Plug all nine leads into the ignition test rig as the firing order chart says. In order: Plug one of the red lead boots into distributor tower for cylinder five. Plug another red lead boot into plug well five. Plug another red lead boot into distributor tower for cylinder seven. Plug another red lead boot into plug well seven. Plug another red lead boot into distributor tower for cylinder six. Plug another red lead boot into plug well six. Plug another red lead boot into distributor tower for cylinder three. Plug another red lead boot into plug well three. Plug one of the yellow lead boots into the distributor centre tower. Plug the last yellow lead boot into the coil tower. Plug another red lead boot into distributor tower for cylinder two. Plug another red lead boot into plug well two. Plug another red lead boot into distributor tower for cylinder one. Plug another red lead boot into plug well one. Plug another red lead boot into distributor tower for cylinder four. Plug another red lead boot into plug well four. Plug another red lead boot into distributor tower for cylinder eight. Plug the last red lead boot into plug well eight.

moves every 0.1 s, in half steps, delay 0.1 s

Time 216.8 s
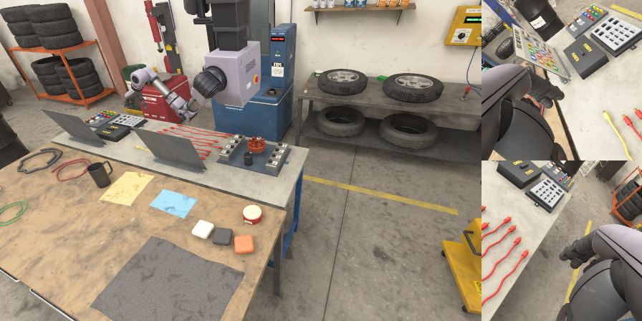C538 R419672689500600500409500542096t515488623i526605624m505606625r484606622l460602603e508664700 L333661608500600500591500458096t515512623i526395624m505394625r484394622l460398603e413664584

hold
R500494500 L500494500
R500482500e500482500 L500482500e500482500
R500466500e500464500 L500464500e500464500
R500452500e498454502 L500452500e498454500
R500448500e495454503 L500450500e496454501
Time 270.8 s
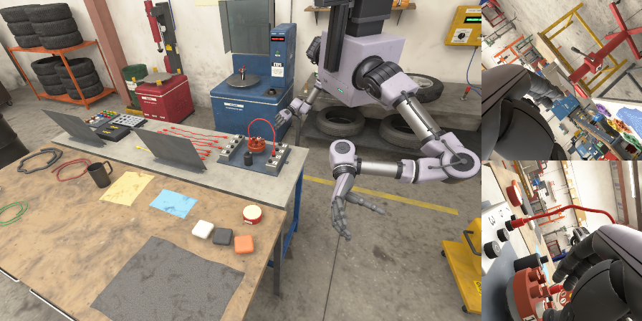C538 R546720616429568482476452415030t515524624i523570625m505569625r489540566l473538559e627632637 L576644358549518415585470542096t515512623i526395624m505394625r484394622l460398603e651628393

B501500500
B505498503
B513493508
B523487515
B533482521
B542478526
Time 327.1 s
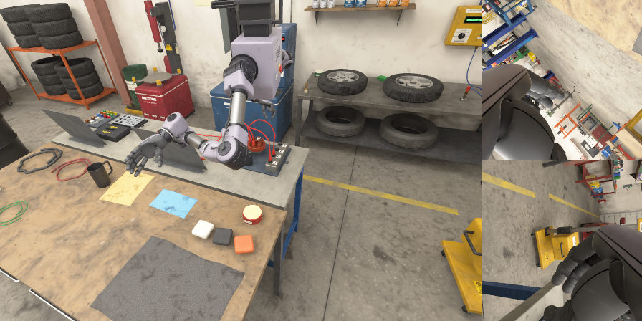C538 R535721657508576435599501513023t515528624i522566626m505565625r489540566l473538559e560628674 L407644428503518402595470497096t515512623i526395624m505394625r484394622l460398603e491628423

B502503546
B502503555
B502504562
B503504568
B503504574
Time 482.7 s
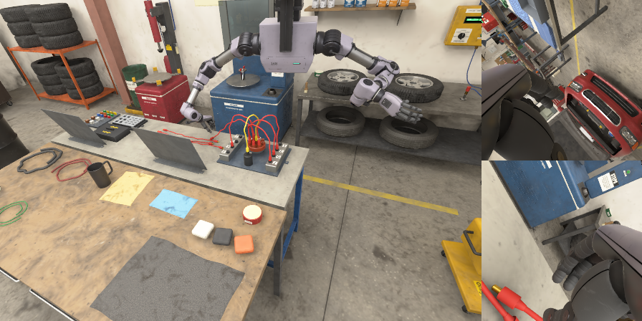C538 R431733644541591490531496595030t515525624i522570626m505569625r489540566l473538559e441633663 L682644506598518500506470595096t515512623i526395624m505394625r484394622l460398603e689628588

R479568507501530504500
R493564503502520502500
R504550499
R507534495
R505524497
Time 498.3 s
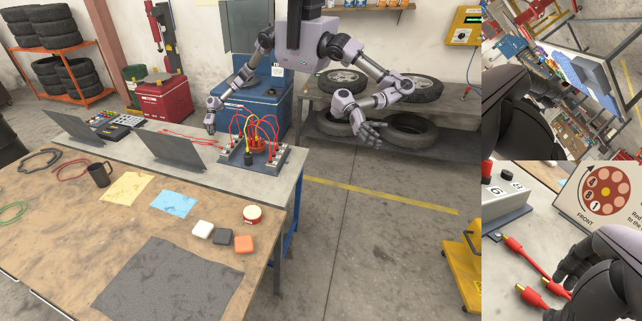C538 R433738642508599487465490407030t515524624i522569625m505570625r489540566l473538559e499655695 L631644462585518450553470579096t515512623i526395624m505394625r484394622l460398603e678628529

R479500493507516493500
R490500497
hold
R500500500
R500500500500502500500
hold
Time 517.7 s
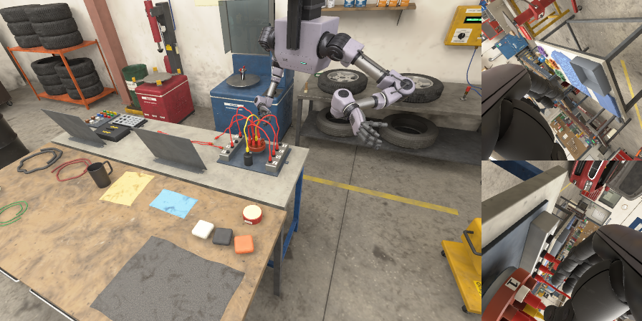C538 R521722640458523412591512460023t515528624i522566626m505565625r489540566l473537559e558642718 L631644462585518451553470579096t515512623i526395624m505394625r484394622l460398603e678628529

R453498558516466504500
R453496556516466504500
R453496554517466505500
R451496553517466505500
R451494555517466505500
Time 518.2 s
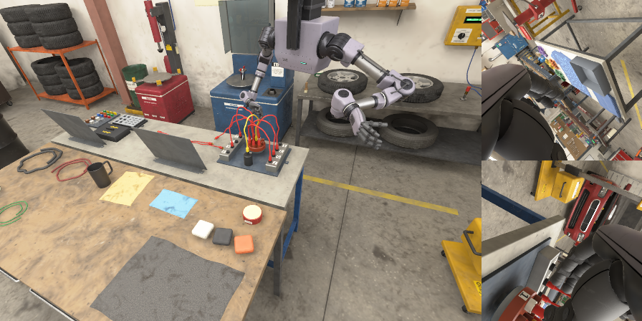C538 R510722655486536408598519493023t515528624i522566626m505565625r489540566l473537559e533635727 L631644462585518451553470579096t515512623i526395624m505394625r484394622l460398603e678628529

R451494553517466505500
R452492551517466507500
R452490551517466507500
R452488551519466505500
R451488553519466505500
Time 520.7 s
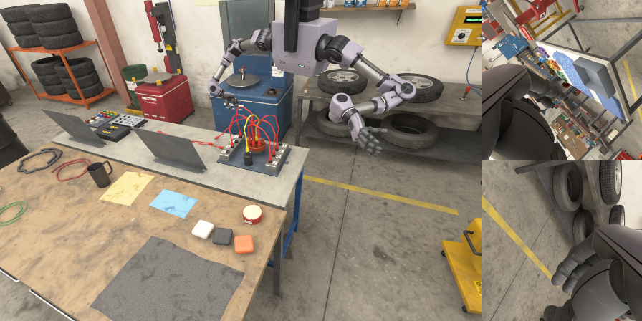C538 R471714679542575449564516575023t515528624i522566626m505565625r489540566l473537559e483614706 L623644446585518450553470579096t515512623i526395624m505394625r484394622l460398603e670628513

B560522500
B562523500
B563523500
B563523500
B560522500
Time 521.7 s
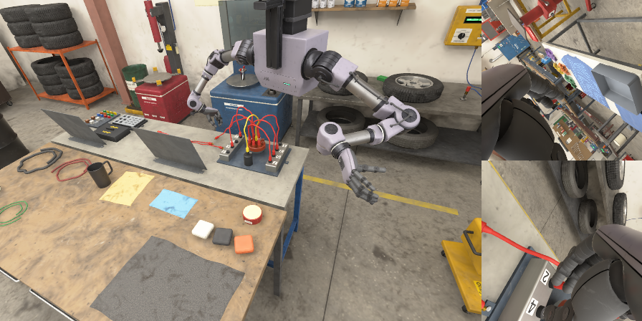C538 R445714624542575449564516576023t515528624i522566626m505565625r489540566l473537559e458614651 L598644391585518451553470580096t515512623i526395624m505394625r484394622l460398603e645628459

B509503500
hold
hold
hold
hold
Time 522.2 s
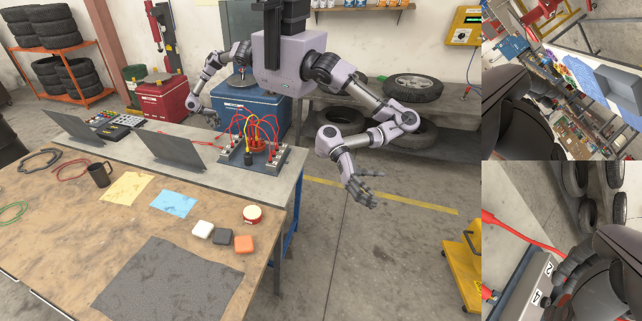C538 R444714623542575449564516575023t515528624i522566626m505565625r489540566l473537559e457614649 L597644389585518451553470579096t515512623i526395624m505394625r484394622l460398603e644628457

hold
R498506510504492503500t500497500i500503499m500504500
R499512520507484505500
R498518528511478506500t500497500i500503500
R497522534515474508500
R497524536517470511500
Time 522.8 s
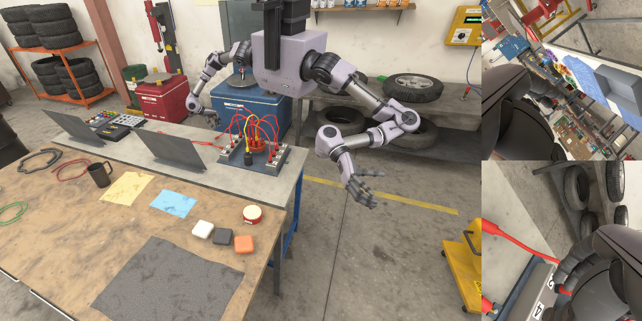C538 R444717628545579459554513583030t515525624i522569625m505569625r489540566l473537559e458616649 L597644389585518450553470579096t515512623i526395624m505394625r484394622l460398603e644628457

R496526540519468511500
R496526540519466509500
R498526538517468509500
R497524536515470508500
R497522534515472508500
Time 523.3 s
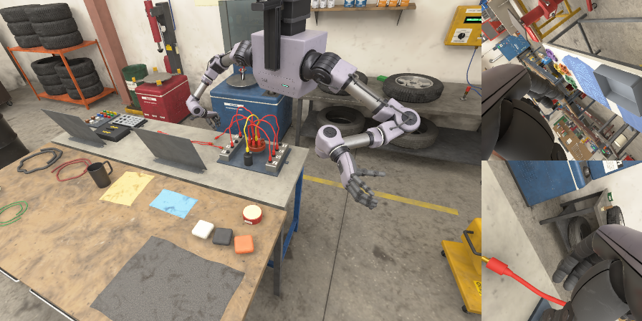C538 R443724639546587484527503596030t515524624i522570625m505569625r489540566l473537559e460621649 L597644389585518450553470579096t515512623i526395624m505394625r484394622l460398603e644628457

R496516526513478508500
R498512516509486505500
R499506508506492503500
hold
hold
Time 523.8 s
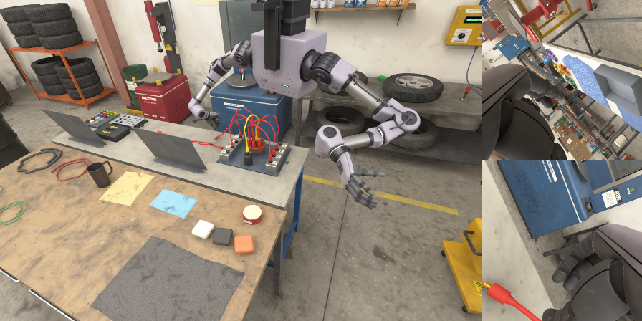C538 R442727644543590498512496599030t515524624i523570625m505569625r489540566l473537559e462624649 L597644389585518450553470579096t515512623i526395624m505394625r484394622l460398603e644628457

hold
hold
R502500502
R504502503
hold
hold
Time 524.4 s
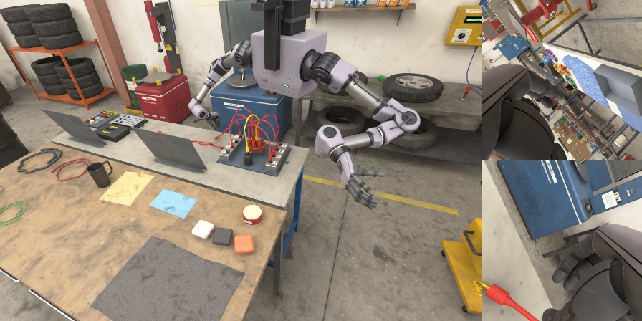C538 R443728644543590498513496599030t515524624i523570625m505569625r489540566l473537559e463624649 L597644389585518450553470579096t515512623i526395624m505394625r484394622l460398603e644628457

hold
R485524504500510502500
R475552506500520502500
R471572506500522502500
R475574504500516502500
R488564500500510500500
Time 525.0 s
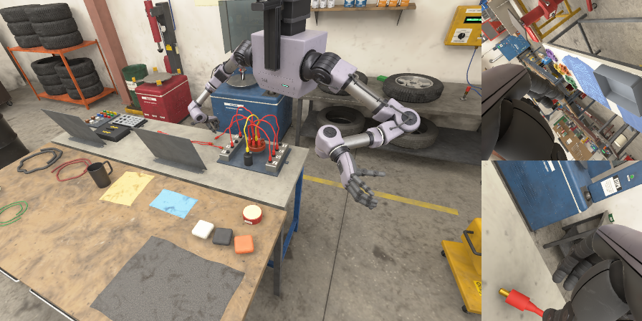C538 R438738646542590493525496597030t515524624i523570625m505569625r489540566l473537559e465639640 L597644389585518450553470579096t515512623i526395624m505394625r484394622l460398603e644628457

R503548496
R509534497
R506524499
R502512498
hold
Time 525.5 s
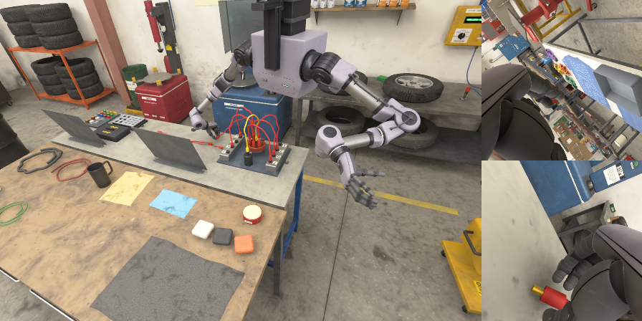C538 R439749645542590491528496596030t515524624i523570625m505569625r489540566l473537559e465646633 L597644389585518450553470579096t515512623i526395624m505394625r484394622l460398603e644628457

hold
hold
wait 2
R498500502
hold
hold
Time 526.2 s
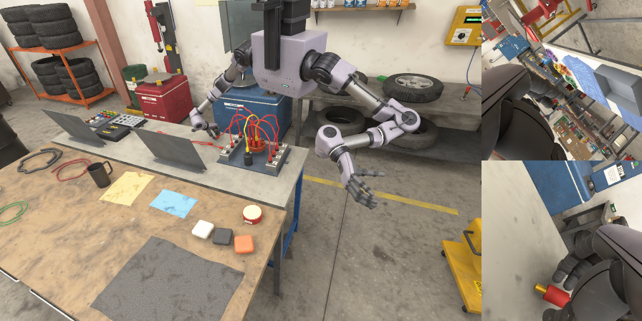C538 R438749645542590492527496596030t515524624i523570625m505569625r489540566l473537559e465646633 L597644389585518450553470579096t515512623i526395624m505394625r484394622l460398603e644628457

hold
Rt500502500i500498500m500499500
Rt500506500i500495500m500496500
hold
Rt500505500i500495500m500496500
Rt500504500i500495500m500496500
Rt500504500i500495500m500496500
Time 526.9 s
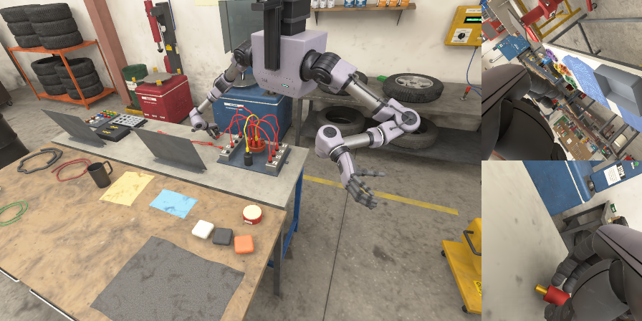C538 R438749645542590492527496596019t515531624i522564625m505565625r489540566l473537559e465646633 L597644389585518450553470579096t515512623i526395624m505394625r484394622l460398603e644628457

Rt500504500i499494500m500496500
Rt500499500i500499500m500495500
Rt501507498i500496499m500498499
Rt502521493i499491496m500493496r500501498l500501498
Rt503532487i499485494m500489494r500500497l500500497
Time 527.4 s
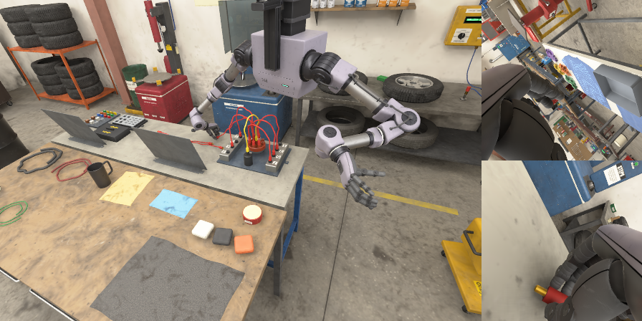C538 R438749645542590492528496596014t515532625i522560626m505561625r489540566l473537559e465646633 L597644389585518450553470579096t515512623i526395624m505394625r484394622l460398603e644628457

Rt504532485i499484493m500487493r500500497
Ri499483493m500486493r500500497l500500498
Rt505531486i499482493r500500497l500500498
Rm500485493r500500497l500500498
Rr500501497l500500498
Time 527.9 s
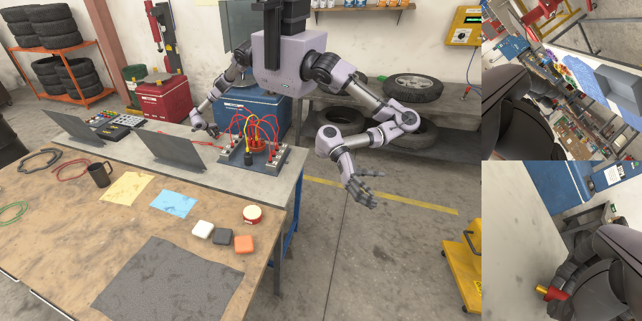C538 R438749645542590492527496596011t514534624i522560625m505561625r489540560l473537555e465646633 L597644389585518450553470579096t515512623i526395624m505394625r484394622l460398603e644628457

hold
R500496502r500501498l500501498
R497480504
R496460499
R497442481494504499500r500501499l500501499
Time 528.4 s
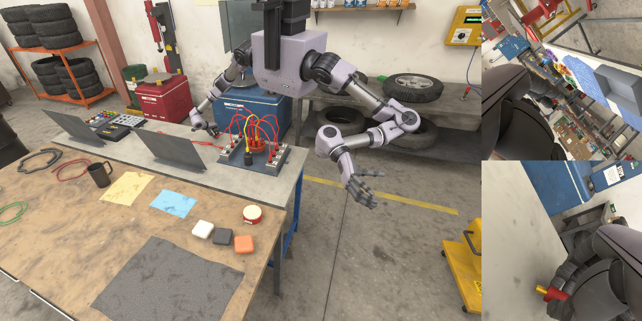C538 R438746645542590492527496596011t514534624i522560625m505561625r488541557l473538552e465643637 L597644389585518450553470579096t515512623i526395624m505394625r484394622l460398603e644628457

R500436458488512496500
R502438436483518493500
R503444415477522490500
R504450408473526490500r500501499l500501499
R504456408473526490500
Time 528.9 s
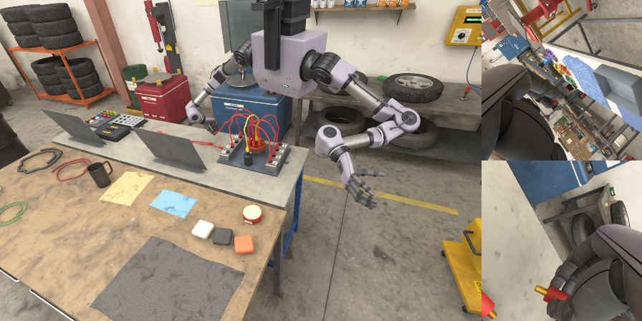C538 R438731630543587475540507592011t514534624i522560625m505561625r488542556l472539551e462633643 L597644389585518450553470579096t515512623i526395624m505394625r484394622l460398603e644628457

R504458408473528490500
R504462408475528490500
R504466410475526490500
R505470414475524492500
R503476430479522493500
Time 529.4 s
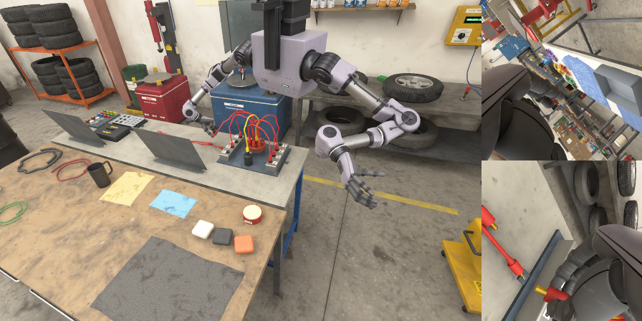C538 R439720605540575447560521577011t514534624i522560625m505561625r488543555l472540551e461631643 L597644389585518450553470579096t515512623i526395624m505394625r484394622l460398603e644628457

R502482450484516496500
R500490472492510497500
hold
R500500498498502500500
hold
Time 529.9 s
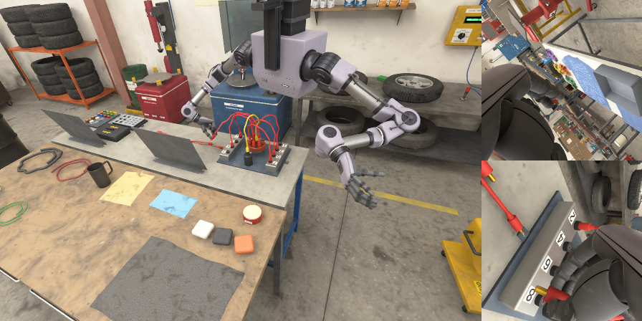C538 R439717596537569437568526568011t514534624i522560625m505561625r488543555l472540551e461632643 L597644389585518450553470579096t515512623i526395624m505394625r484394622l460398603e644628457

hold
hold
B498500495
B496501487
B493502477
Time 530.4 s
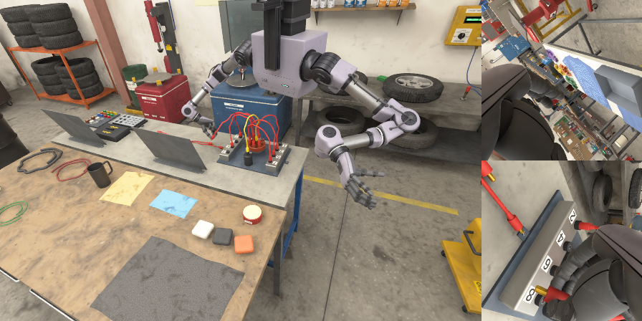C538 R441717598535569436570526567011t514534624i522560625m505561625r488543555l472540551e463632645 L595644389584518449554470579096t515512623i526395624m505394625r484394622l460398603e643628456

B490503468
B488503459
B485504449
B483505442
B481506435
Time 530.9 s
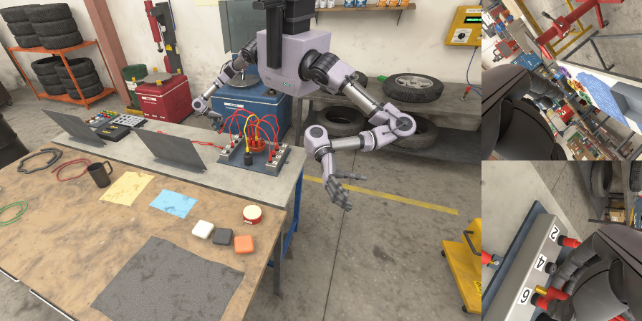C538 R456717618525569432579526555011t514534624i522560625m505561625r488543555l472540551e486632660 L575644387575518437565470569096t515512623i526395624m505394625r484394622l460398603e633629445

B479506430
B478507425
B477507421
B477508419
B476508415
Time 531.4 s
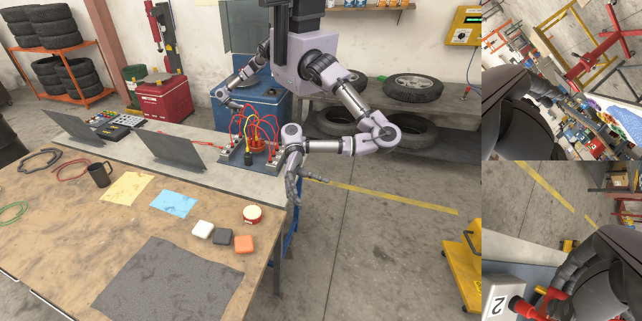C538 R489717645505568427591526531011t515534624i522560625m505561625r488543555l472540551e529632678 L541644391555518419582470549096t515512623i526395624m505394625r484394622l460398603e613629431

B475508415
B475508417
B476508418
B477507420
B478507424
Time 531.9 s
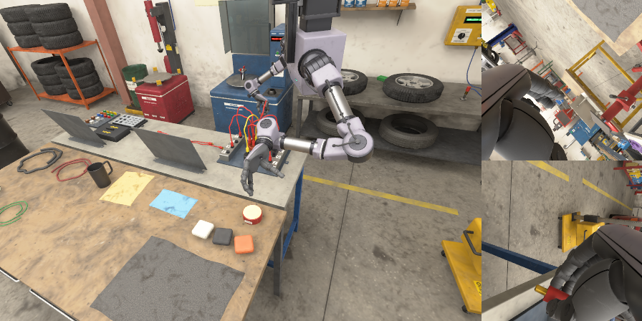C538 R533717664483568429596526502011t515534624i522560625m505561625r488543555l472540551e581632684 L507644405529518406593470522096t515512623i526395624m505394625r484394622l460398603e587629423

B479506429
B481506435
B484505443
B486504450
B488503458
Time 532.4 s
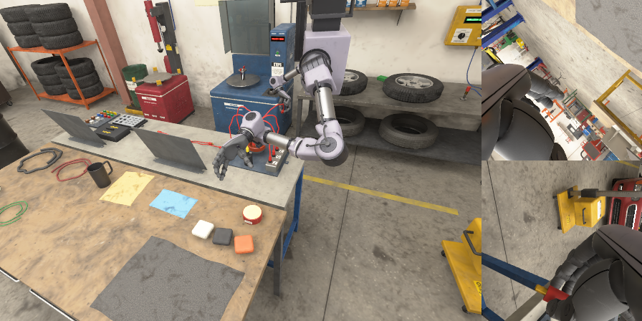C538 R569717669467568435594526481011t515534624i522560625m505561625r488543555l472540551e620632677 L484644423506518402595470501096t515512623i526395624m505394625r484394622l460398603e567629422

B490503467
R498500500500498500500 B493502477
B496501487
hold
hold
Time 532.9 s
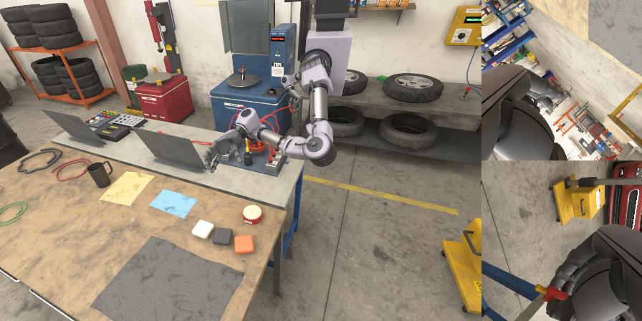C538 R581717669463569437593526474011t515534624i522560625m505561625r488543555l472540551e632632673 L478644430499518402595470493096t515512623i526395624m505394625r484394622l460398603e560628422

hold
hold
hold
hold
hold
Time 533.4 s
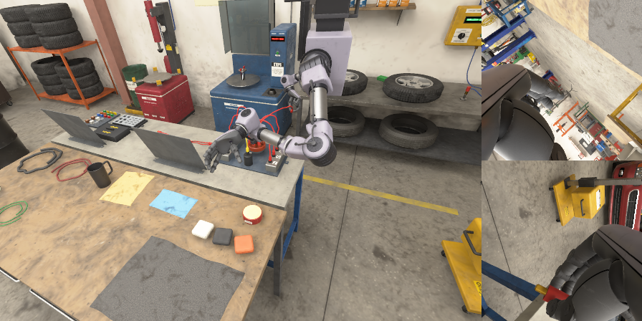C538 R580717669463569437593526474011t515534624i522560625m505561625r488543555l472540551e632632673 L478644430499518402595470494096t515512623i526395624m505394625r484394622l460398603e560628422

hold
hold
R498504484496506501500
R495508467491514505500
R496514449487524506500
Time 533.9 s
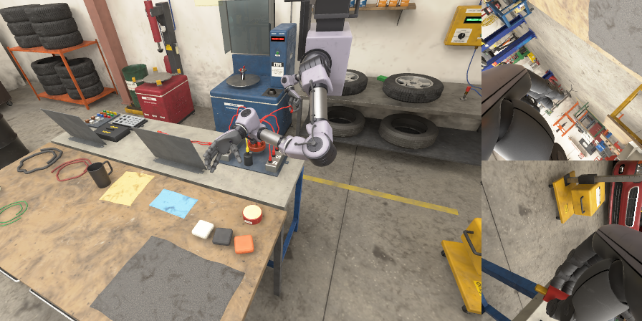C538 R580717666459566437591527469011t515534624i522560625m505561625r488543555l472540551e633633672 L478644430499518402595470493096t515512623i526395624m505394625r484394622l460398603e560628422

R495516441485528508500
R494516432482530509500
R493514430482532509500
R493514428482532509500
R493514428482532509500
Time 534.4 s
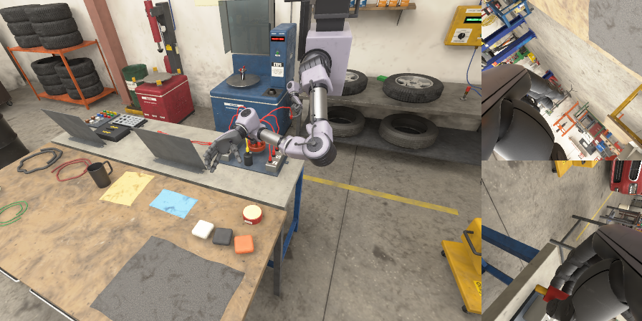C538 R577721649438553442577527442011t515534624i522560625m505561625r488543555l472540551e642637663 L478644430499518402595470493096t515512623i526395624m505394625r484394622l460398603e560628422

R493512430484532510500
R495510428484532510500
R495508428484532510500
R494508430484532510500
R493506428482534509500
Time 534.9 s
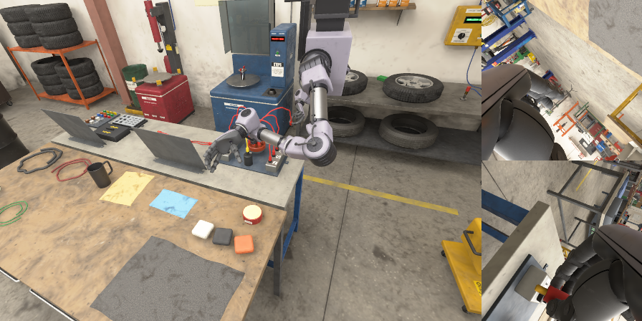C538 R574723631419540457555522419011t515534624i522560625m505561625r488543555l472540551e652643649 L478644430499518402595470493096t515512623i526395624m505394625r484394622l460398603e560628422

R495504428485532508500
R493502428485532508500
R493502428485532508500
R491502426485534508500
R491500428487534508500
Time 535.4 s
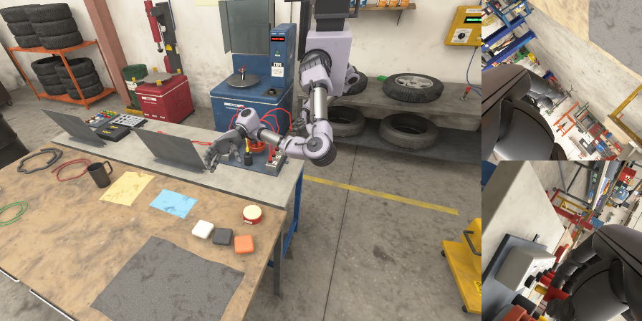C538 R571723613407529478526513404011t515534624i522560625m505561625r488543555l472540551e659647626 L478644430499518402595470493096t515512623i526395624m505394625r484394622l460398603e560628422

R489498429487534508500
R485498429485534506500
R476498430485532506500
R466500434487530506500
R446506457491520505500
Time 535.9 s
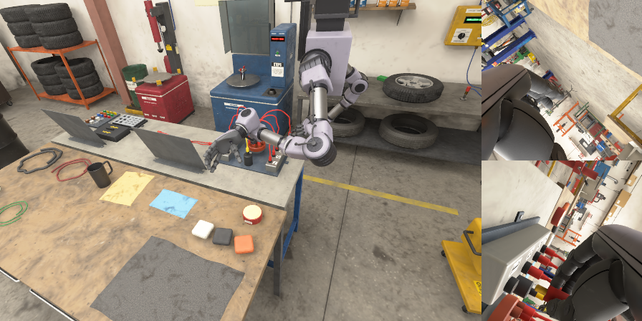C538 R566723595403522504496501400011t515534624i522560625m505561625r488543555l472540551e660650598 L478644430499518402595470493096t515512623i526395624m505394625r484394622l460398603e560628422

R428512483496510501500
R431516502
R451516503500500500500
R478510501
hold
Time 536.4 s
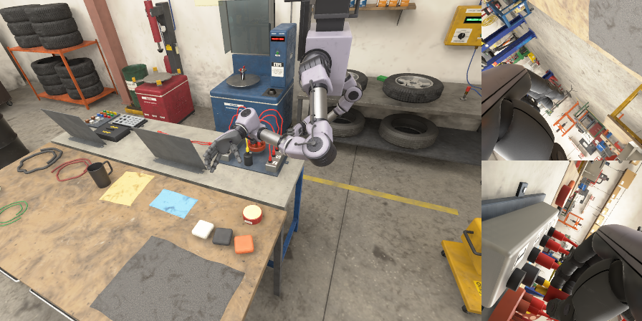C538 R552726594403521508491499400011t515534624i522560625m505561625r488543555l472540551e651657594 L478644430499518402595470493096t515512623i526395624m505394625r484394622l460398603e560628422

hold
hold
R500504500501500494500
R500510500503500492500
R502514500503500494500
R500516500
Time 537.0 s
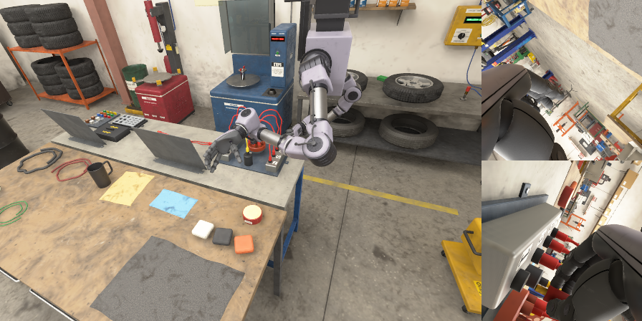C538 R552728594403525509491501400011t515534624i522560625m505561625r488543555l472540551e651657594 L478644430499518402595470493096t515512623i526395624m505394625r484394622l460398603e560628422

R500516500
R500516500
R500510500
hold
hold
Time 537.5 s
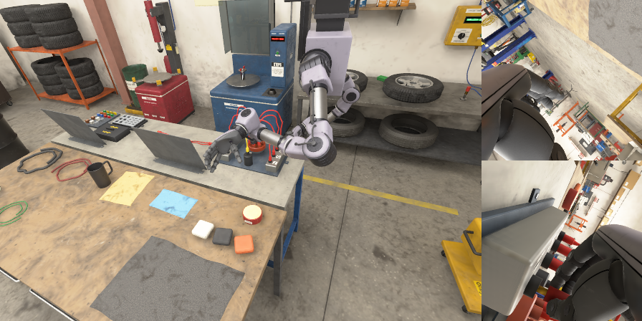C538 R552731594403525509491501400011t515534624i522560625m505561625r488543555l472540551e649658594 L478644430499518402595470493096t515512623i526395624m505394625r484394622l460398603e560628422

hold
R502506500
R502510502
R501514504
R503514505
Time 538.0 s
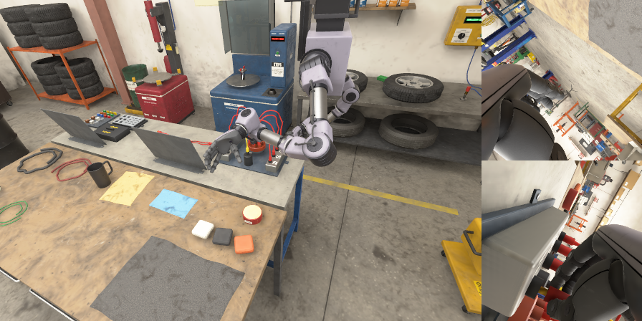C538 R552732594403525509491500400011t515534624i522560625m505561625r488543555l472540551e648659594 L478644430499518402595470494096t515512623i526395624m505394625r484394622l460398603e560628422

R503514505
R505516507
R505516507t506530487i498481492
R505516507
R505512507
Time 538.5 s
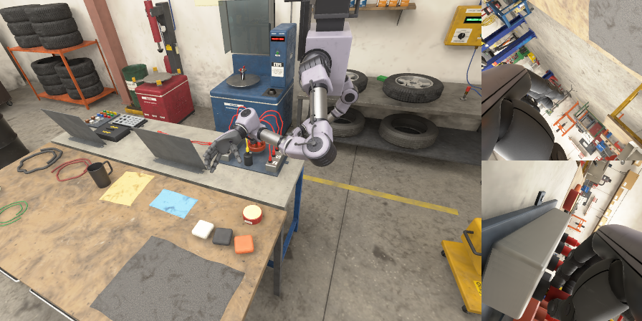C538 R552734594403524508492500400011t514535624i522561626m505561625r488543555l472540551e647660595 L478644430499518402595470494096t515512623i526395624m505394625r484394622l460398603e560628422

Rt504530486i499482493
R502504502503502496500
R498496500
R498494500
hold
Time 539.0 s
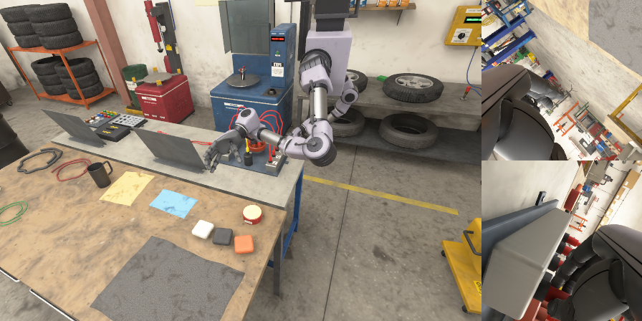C538 R552733594404525509491501400011t515535624i522561626m505561625r488543555l472540551e648659594 L478644430499518402595470494096t515512623i526395624m505394625r484394622l460398603e560628422

hold
hold
R500498500
R500500500
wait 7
Rt501522492i499488496m500490496
Rt500507498i500496499m500497499
Rt500499500i500501500m500501500
hold
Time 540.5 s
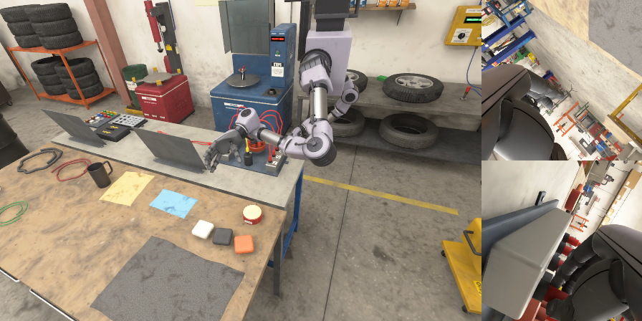C538 R552733594404525509491501400014t515533624i522562626m505562625r488543555l472540551e648659594 L478644430499518402595470494096t515512623i526395624m505394625r484394622l460398603e560628422

Ri500501500
Rt500500499m500501500
Rt500497500i500503500m500503500
Rt500492500i501507499m500508500r500498503l500499503
Rt500492500i501507499r500497506l501498505
Rt500495500i500504500m500504500r500498507l501498506
Rm500499500r500499506l500499505
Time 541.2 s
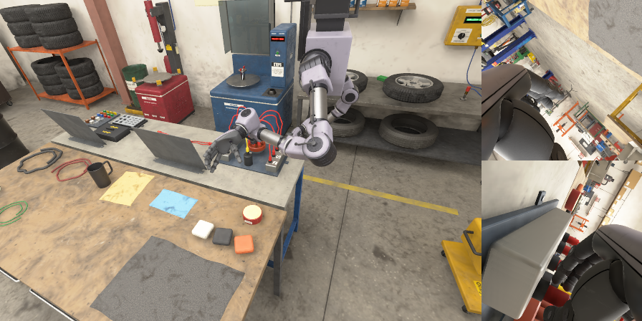C538 R552733594404525509491501400030t515525624i522569625m505570625r489541560l473538555e648659594 L478644430499518402595470493096t515512623i526395624m505394625r484394622l460398603e560628422

Rm500499500r500500504
R504498501r500500503l500500502
R516490498
R535482499498500498500l500500501
R557480499
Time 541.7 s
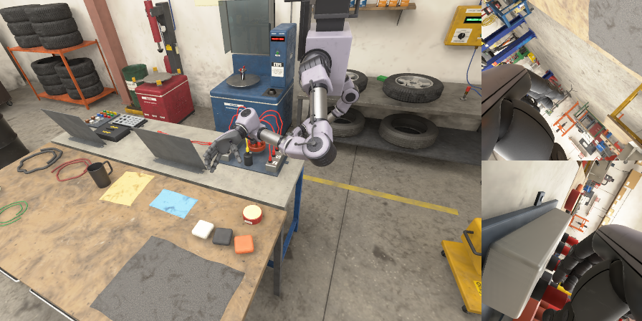C538 R554732594404525509491501400031t515524624i523570626m505569625r489540566l473538559e651657594 L478644430499518402595470494096t515512623i526395624m505394625r484394622l460398603e560628422

R559480509497500495500
R528484543492500489500
R488486577487500480500
R457488595486500476500
R448490589486500474500
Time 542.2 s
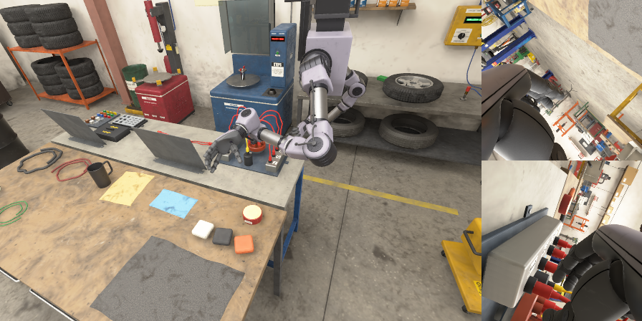C538 R560728604407537507491495401031t515524624i523570626m505569625r489540566l473538559e656653607 L478644430499518402595470494096t515512623i526395624m505394625r484394622l460398603e560628422

R443492582486500474500
R439490582486500472500
R440490576488502474500
R445490566489502476500
R456492552491502480500
